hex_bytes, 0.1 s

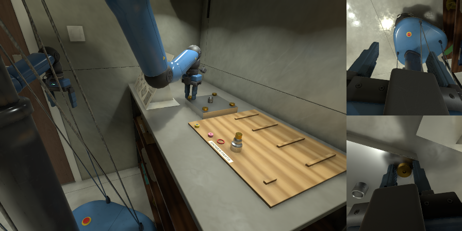R 99 328 870, 0 100 0, -75 0 66, 34. L -527 331 752, 0 100 0, 100 0 -9, 94. Base. Camera 377, 1 46 89, 100 -1 0

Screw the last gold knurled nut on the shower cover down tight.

800800800800800800FFF800800800800800800000800800800
